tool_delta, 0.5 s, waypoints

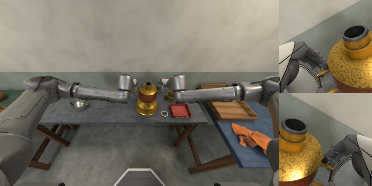R 145 508 503, -17 98 8, 0 -8 100, 48, tips 13 18 134, 25 83 136, 6 80 135, -11 80 131. L -22 508 501, 16 98 7, 1 7 -100, 48, tips 13 -19 134, 25 -86 136, 6 -81 136, -11 -80 131. Base. Head 0 46. Camera 685, 0 72 69, 100 0 0

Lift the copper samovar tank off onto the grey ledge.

R500500500500500500481t501520496i499488498m500495498r500497500 L500500500500500500480t501480496i499512498m500507498r500502500 B500500500
